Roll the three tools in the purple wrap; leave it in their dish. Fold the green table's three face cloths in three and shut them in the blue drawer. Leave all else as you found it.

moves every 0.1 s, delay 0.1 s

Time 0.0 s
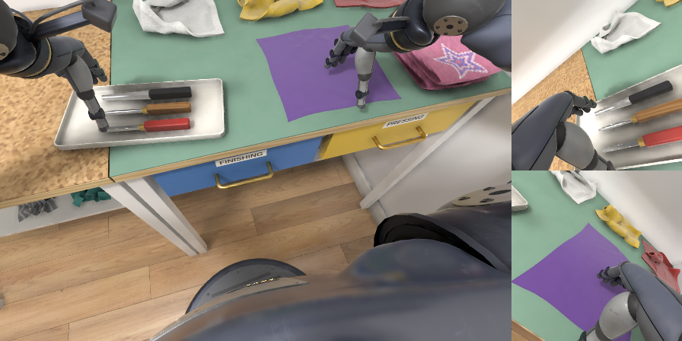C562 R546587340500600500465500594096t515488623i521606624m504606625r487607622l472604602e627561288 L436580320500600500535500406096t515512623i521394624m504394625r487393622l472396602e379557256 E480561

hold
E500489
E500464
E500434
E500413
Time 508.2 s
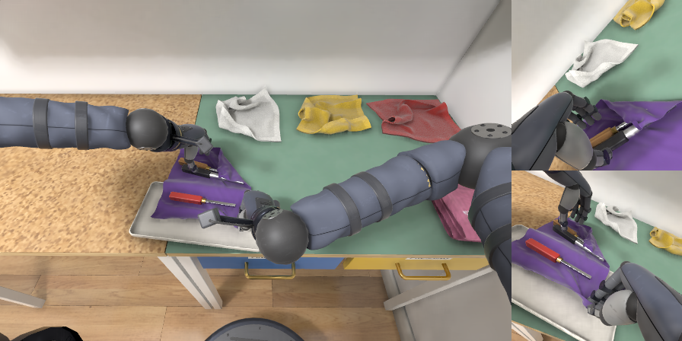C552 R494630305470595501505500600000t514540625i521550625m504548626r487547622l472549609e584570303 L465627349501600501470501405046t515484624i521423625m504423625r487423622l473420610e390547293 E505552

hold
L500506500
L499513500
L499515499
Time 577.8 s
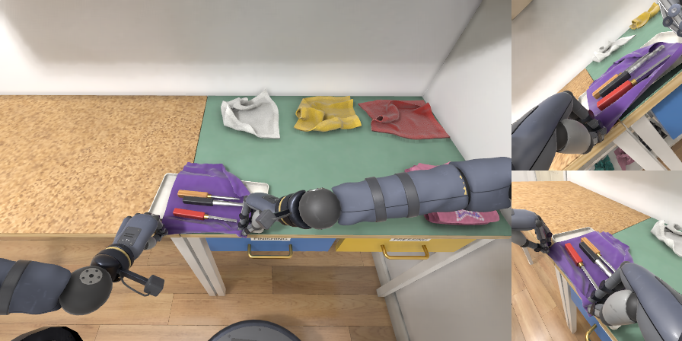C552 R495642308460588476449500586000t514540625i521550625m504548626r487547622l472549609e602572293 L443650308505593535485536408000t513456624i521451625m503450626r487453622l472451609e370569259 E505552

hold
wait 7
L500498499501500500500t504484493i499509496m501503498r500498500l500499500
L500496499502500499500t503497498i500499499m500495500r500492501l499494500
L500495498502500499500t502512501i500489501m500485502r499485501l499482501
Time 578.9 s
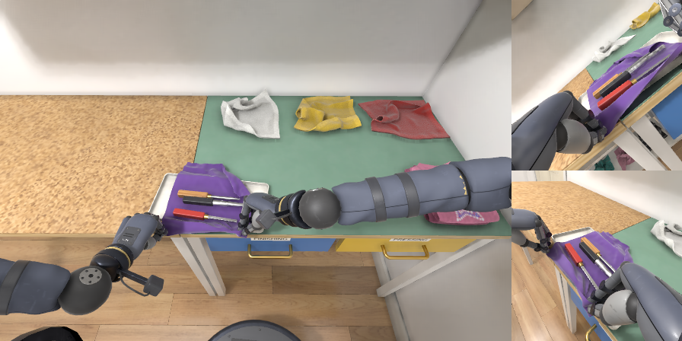C552 R495642308460588476449500586000t514540625i521550625m504548626r487547622l472549609e603572293 L443650308506593536485537408000t513455624i521450625m504451625r487452622l472450609e369569258 E505552

L499495498502500500500t502517501i500487501m499481503r500482501l500484500
L499495498503500500500i500487500m501488500r501489500l501491499
L500495497504500499500i500491499r501495499l501495499
L500496497504500499500
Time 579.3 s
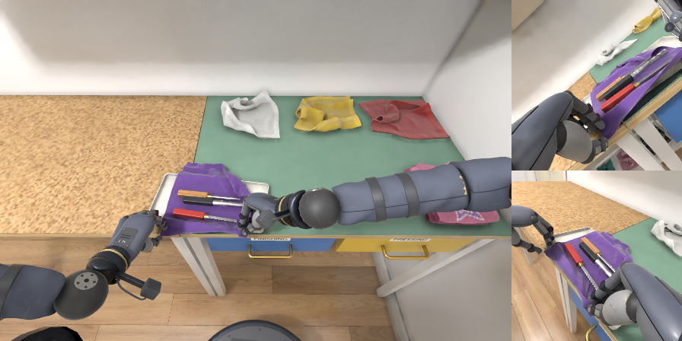C552 R495642308460588476449500586000t514540625i521550625m504548626r487547622l472549609e603572293 L442647307506592540485540410021t515471625i521437626m504433626r488434622l472434609e369569257 E505552

L500498498503500500500
Lr500499500
hold
hold
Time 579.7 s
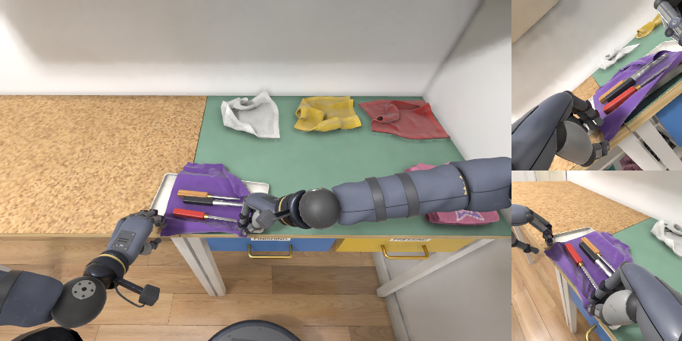C552 R495642308460588476449500586000t514540625i521550625m504548626r487547622l472549609e603572293 L442646306506590543486544411024t515473625i521434625m504433626r488433622l472431609e369569257 E505552

L511501499503503499500
L521501498506506498500
L522502498506507498500
L518502499506507499500e505513505
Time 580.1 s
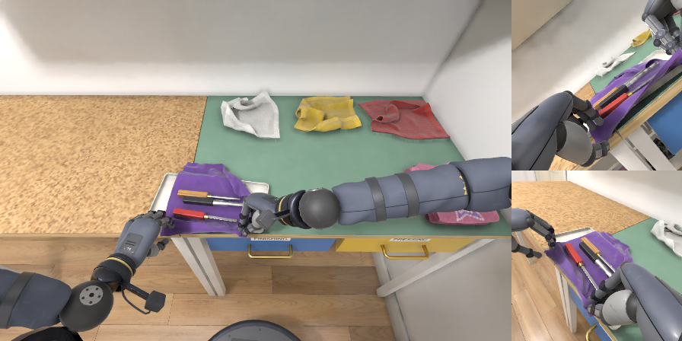C552 R495642308460588476449500586000t514540625i521550625m504548626r487547622l472549609e602572293 L449647306511587548481549415024t515473625i521433625m504433626r488433622l472431609e371573261 E505552

L514502500505506499500
L511502500503504499500
L509501503502502499500
L507501505501501500500
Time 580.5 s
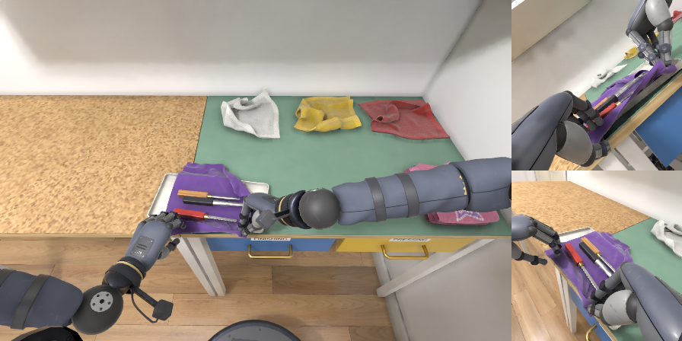C552 R495642308460588476449500586000t514540625i521550625m504548626r487547622l472549609e603572293 L455648307516584552476554420024t515473625i521433625m504433626r488433622l472431609e373578263 E505552

L505501506
L503501506
L502499505
L501498505
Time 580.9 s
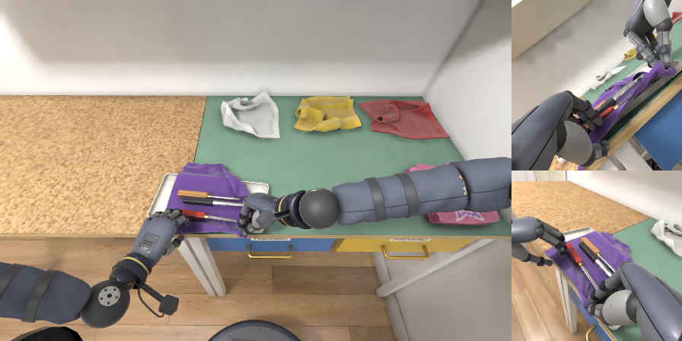C552 R495642308460588476449500586000t514540625i521550625m504548626r487547622l472549609e603572293 L456648309516584552475555420024t515473625i521433625m504433626r488433622l472431609e374578264 E505552

L500498505
L500499505
L498499503
L496499502
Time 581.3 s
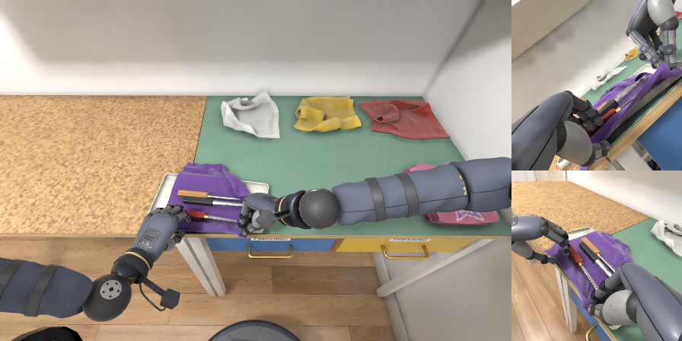C552 R495642308460588476449500586000t514540625i521550625m504548626r487547622l472549609e602572293 L456647311516584552475555420024t515473625i521433625m504433626r488433622l472431609e374578265 E505552

L493499501
L491500500
L490500500
L491500500
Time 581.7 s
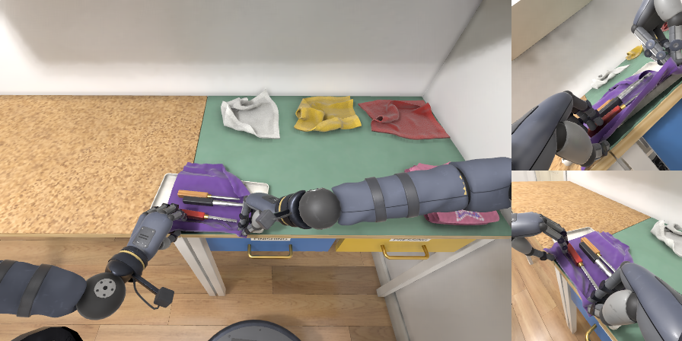C552 R495642308460588476449500586000t514540625i521550625m504548626r487547622l472549609e602572293 L453647312516584552475555420024t515473625i521433625m504433626r488433622l472431609e372575262 E505552

L492500501
L493500501
L492500501
L492500500
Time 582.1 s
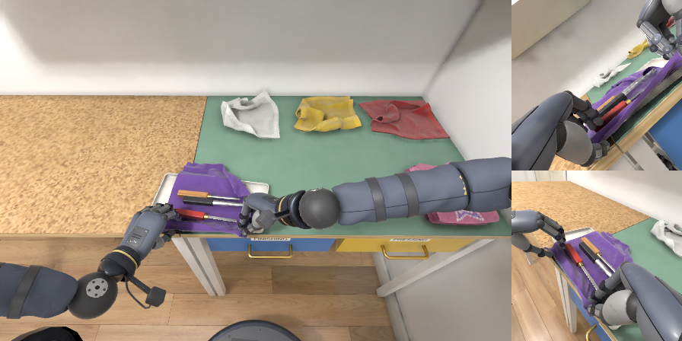C552 R495642308460588476449500586000t514540625i521550625m504548626r487547622l472549609e602572293 L449647312516584552475555420024t515473625i521433625m504433626r488433622l472431609e370573259 E505552

L493500500
L493500500
hold
L498500500
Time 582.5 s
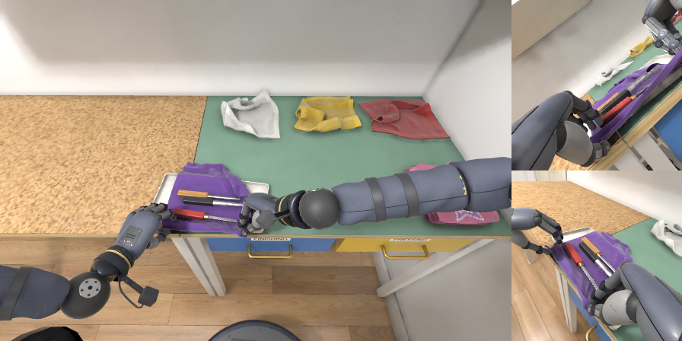C552 R495642308460588476449500586000t514540625i521550625m504548626r487547622l472549609e603572293 L446647312516584552475555420024t515473625i521433625m504433626r488433622l472431609e369571257 E505552

hold
L500500500
hold
L500499502
L499499503
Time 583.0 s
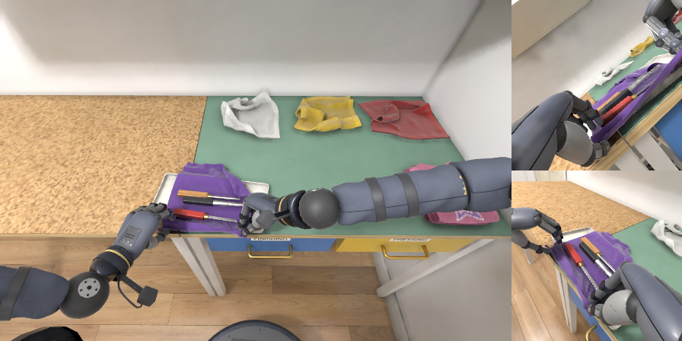C552 R495642308460588476449500586000t514540625i521550625m504548626r487547622l472549609e603572293 L446647312516584552475555420024t515473625i521433625m504433626r488433622l472431609e369571257 E505552

L498499504
L498498504
L498498504
L498499504
